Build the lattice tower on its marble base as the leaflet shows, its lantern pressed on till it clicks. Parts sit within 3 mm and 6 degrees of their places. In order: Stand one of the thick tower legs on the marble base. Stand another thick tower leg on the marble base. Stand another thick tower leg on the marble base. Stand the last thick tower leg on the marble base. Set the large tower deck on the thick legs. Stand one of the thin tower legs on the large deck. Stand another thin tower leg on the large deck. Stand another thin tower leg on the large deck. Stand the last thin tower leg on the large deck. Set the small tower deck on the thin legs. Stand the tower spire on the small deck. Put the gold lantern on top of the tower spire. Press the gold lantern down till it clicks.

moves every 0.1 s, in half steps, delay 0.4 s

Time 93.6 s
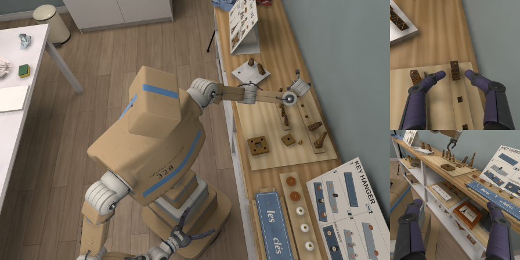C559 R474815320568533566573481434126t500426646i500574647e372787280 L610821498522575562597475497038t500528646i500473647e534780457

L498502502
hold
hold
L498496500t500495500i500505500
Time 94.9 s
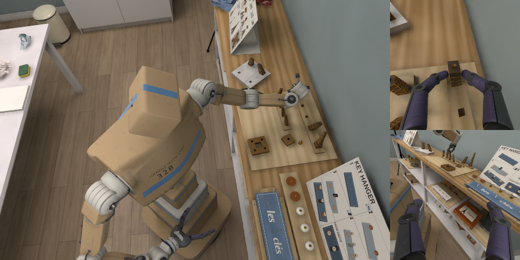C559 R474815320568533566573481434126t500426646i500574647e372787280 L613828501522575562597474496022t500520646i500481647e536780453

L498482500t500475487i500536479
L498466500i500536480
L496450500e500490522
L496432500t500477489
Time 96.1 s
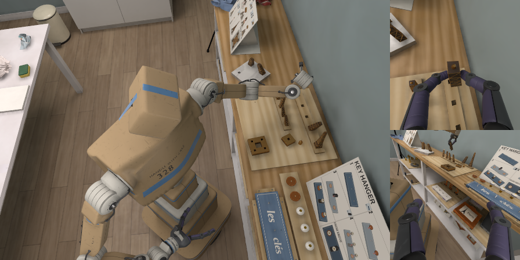C559 R474815320568533566573481434126t500426646i500574647e372787280 L613805498527575561596474489017t500516645i500483646e535774464

L501492454500540500500
L501492454500538500500
L501494454500538500500
L501494454500538500500
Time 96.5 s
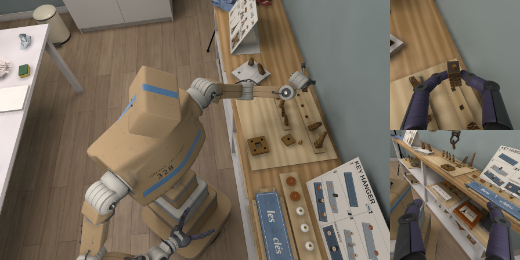C559 R474815320568533566573481434126t500426646i500574647e372787280 L614802488542575551590475464017t500516645i500483646e530780463

L501492454500538500500
L501492454500538502500
L503492454500538500500
L503492454500538500500
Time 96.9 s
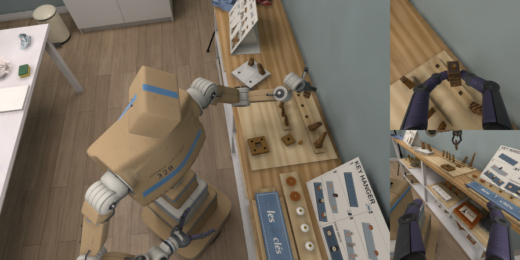C559 R474815320568533566573481434126t500426646i500574647e372787280 L615801478554575537576475440017t500516645i500483646e526787456

L503492454500538500500
L503492456500538500500
L502492460500534500500
L502494468500526500500
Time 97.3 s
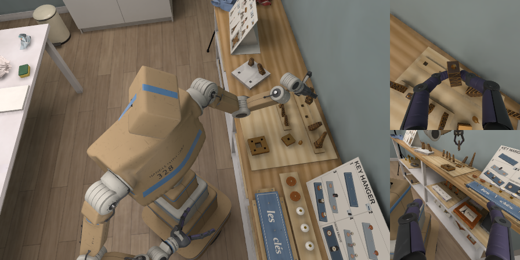C559 R474815320568533566573481434126t500426646i500574647e372787280 L617800468562576521556475421017t500516645i500483646e526791444

L498496482498516500500
L497496494
hold
hold
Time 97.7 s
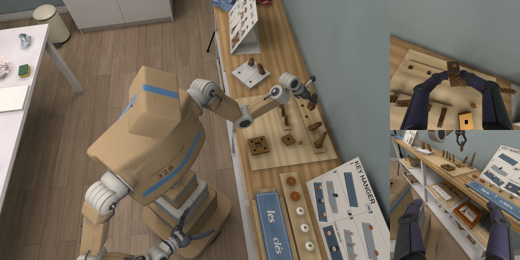C559 R474815320568533566573481434126t500426646i500574647e372787280 L618799459565576504535476409017t500516645i500483646e529791433

hold
hold
L498498500
hold
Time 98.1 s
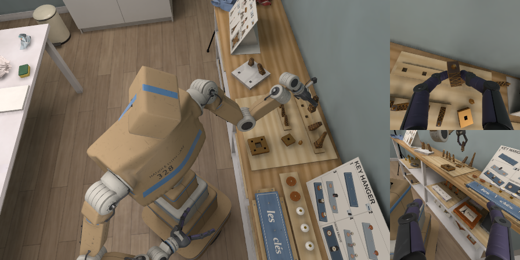C559 R474815320568533566573481434126t500426646i500574647e372787281 L618799457565576501530475408017t500516645i500483646e529790432

hold
L498496500
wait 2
B497500502
B487501509
L496496504500500500500 B473502519
L493494507i500537479 B460503529
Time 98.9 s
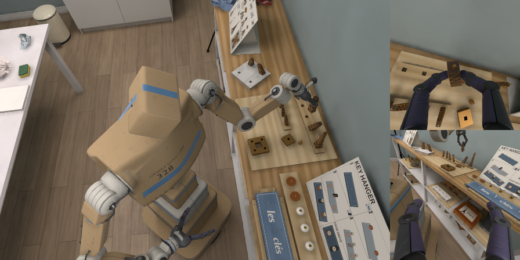C559 R474815320568533566573481434126t500426646i500574647e372787280 L618800457565576501530475408017t500516645i500483646e529790432

B450503537
B441503542
B439503543
B439503544
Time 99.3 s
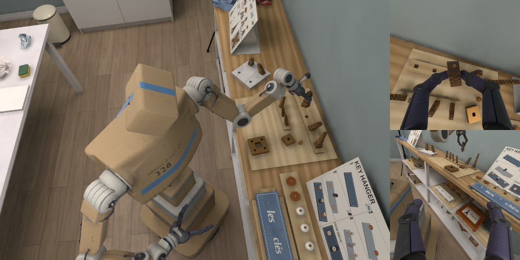C559 R469815329564533569576481438126t500426646i500574647e369786284 L607800473565576504535475410017t500516645i500483646e519790443

B443503542
B452503535
B462503527
B475502517
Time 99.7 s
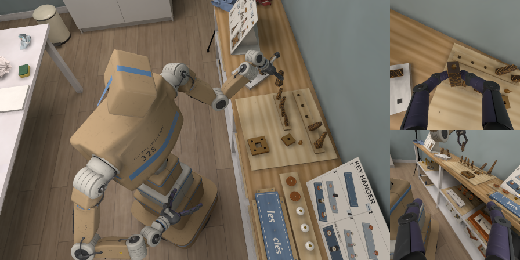C559 R456815350555533577583481448126t500426646i500574647e363787293 L574800511564576512546475415017t500516645i500483646e491790470

B490500508
hold
hold
hold
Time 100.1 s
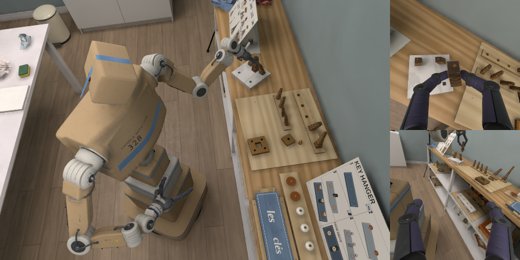C559 R446815363549533581587481455126t500426646i500574647e359787298 L551799532563576517553475419017t500516645i500483646e472790485

hold
hold
hold
hold
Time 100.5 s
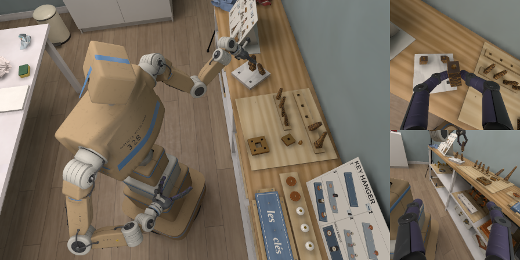C559 R447815363548533581588481456126t500426646i500574647e359787298 L551800532562576518553475419017t500516645i500483646e471790485

hold
hold
L497500501
L497520501
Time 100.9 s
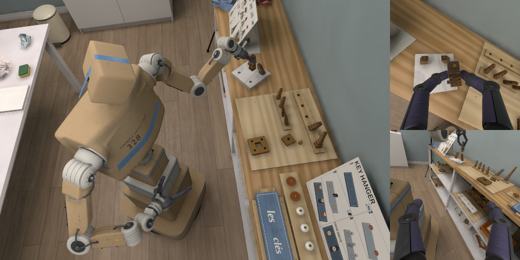C559 R446815363548533581588481456126t500426646i500574647e358787298 L550800533562576518553475419017t500516645i500483646e471790485

L497542501502498501500
L497560503503498503500
L497570503
L497568501
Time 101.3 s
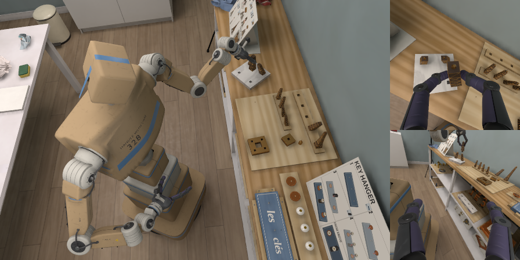C559 R446815363548533581588481456126t500426646i500574647e358787298 L550801533562576518553475419017t500516645i500483646e471790484

L496562499
L496548499
L496534499
L497518501
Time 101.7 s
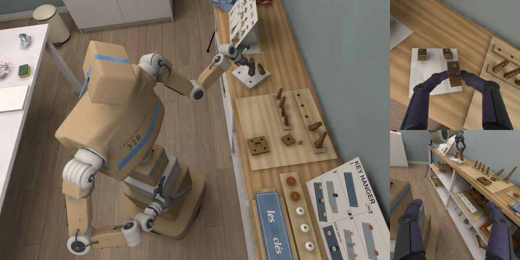C559 R446815363548533581588481456126t500426646i500574647e358787298 L550816533561577519554477419017t500516645i500483646e470792478

hold
hold
hold
hold
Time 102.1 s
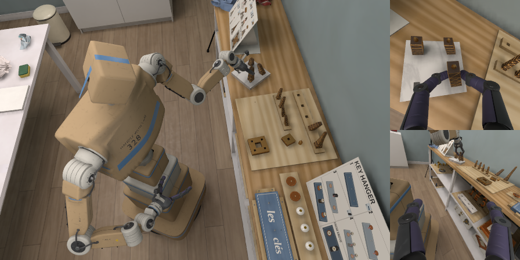C559 R446815363548533581588481456126t500426646i500574647e358787298 L550824533561577519554477419017t500516645i500483646e470793474

hold
hold
L497496501
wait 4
L498498499
L496502499
L496506499
L497506501
L497506501
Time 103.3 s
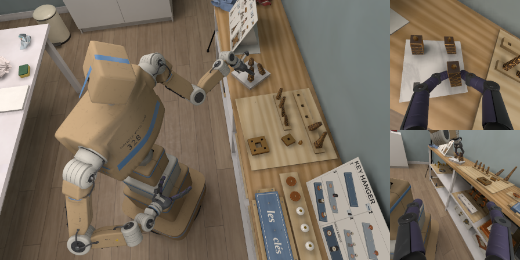C559 R446815363548533581588481456126t500426646i500574647e358787298 L550824534561577519554477419017t500516645i500483646e470792474

L497506501
L498508499
L498508499
L498508499
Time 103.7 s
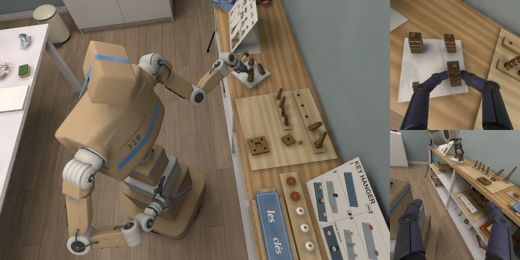C559 R446815363548533581588481456126t500426646i500574647e358787298 L550826534561577519554477419017t500516645i500483646e470792473

L497504501
hold
hold
hold
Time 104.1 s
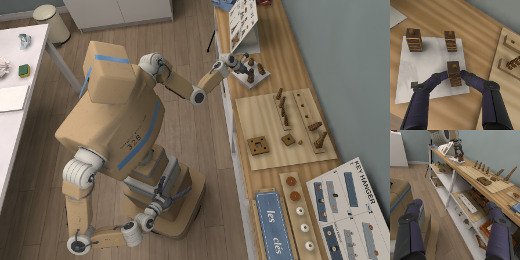C559 R446815363548533581588481456126t500426646i500574647e358787298 L550829533561577519554477419017t500516645i500483646e470792473

L498498499500500500500t500488495i500520491
L498496499t500501500i500501500
Lt500502500i500498500
L497496501t500504500i500496500
Lt500507500i500493500
L496492500t500509501i500492500
L487474501t500505501i500495500
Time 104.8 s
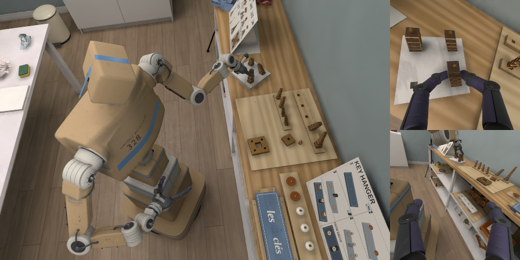C559 R446815363548533581588481456126t500426646i500574647e358787298 L550829533561577519554477419020t500518645i500482646e470792473

L476452501t500502501
L464428503
L461414500
L478418479504504500500
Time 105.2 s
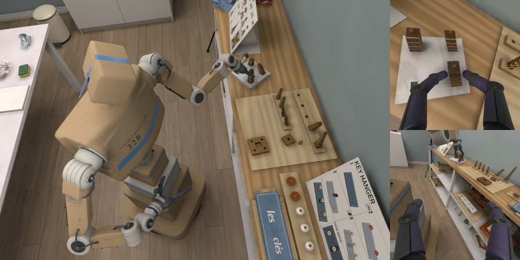C559 R447815363548533581588481456126t500426646i500574647e358787298 L550828534561577519554477419035t500526645i500475646e469793473

L503434454508508501500
L522460427513512501500
L532480407514514501500
L536492398515514500500
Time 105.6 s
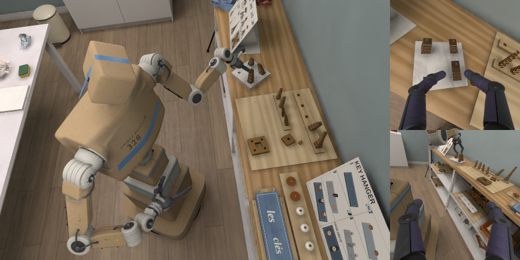C559 R446815363548533581588481456126t500426646i500574647e358787298 L543813533561576520554478419036t500527646i500474646e464796478

L536494396515516500500
L536494396517516500500
L536494398517516500500
L534494397514516501500
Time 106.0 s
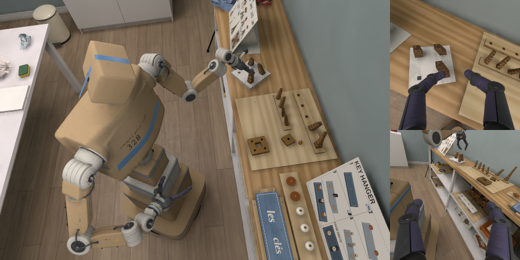C559 R446815363548533581588481456126t500426646i500574647e359787298 L548806517562575523548487413036t500527646i500474646e459797487

L535492395514516501500
L536492398515516500500
L536492398515516500500
L536492398516516502500
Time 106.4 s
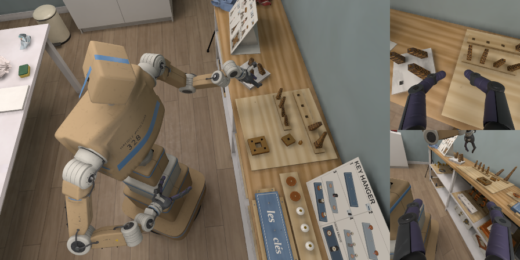C559 R446815363548533581588481456126t500426646i500574647e358787298 L556806496564572526538499408036t500527646i500474646e464792497

L536490398517518500500
L535492400515518500500
L535492400514516501500
L530492413513514501500
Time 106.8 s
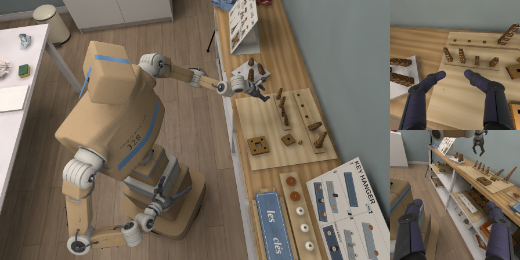C559 R446815363548533581588481456126t500426646i500574647e358787298 L564805474566570528529511405036t500527646i500474646e477783493

L523492430511512500500
L512492459
L503494486
hold
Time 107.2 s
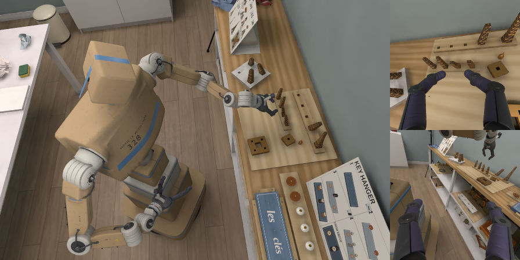C559 R446815363548533581588481456126t500426646i500574647e358787298 L572804454568567529518523404036t500527646i500474646e485778479

hold
hold
hold
B502500500
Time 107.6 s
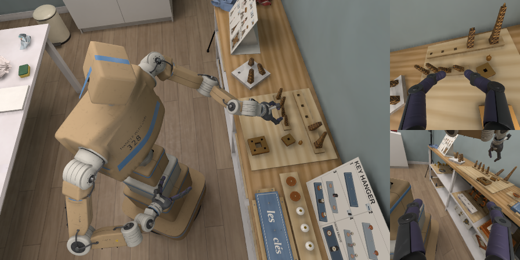C559 R446815363548533581588481456126t500426646i500574647e358787298 L575804446569566529514526405036t500527646i500474646e487776475

B508501500
B517503500
L502500501502500501500 B525504500
B532505500
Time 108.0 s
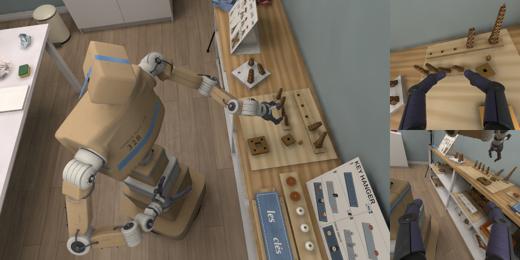C559 R446815363548533581588481456126t500426646i500574647e359787298 L575804446569566528514526404036t500527646i500474646e487776475

B538506500
B542506500
B543506500
B543506500
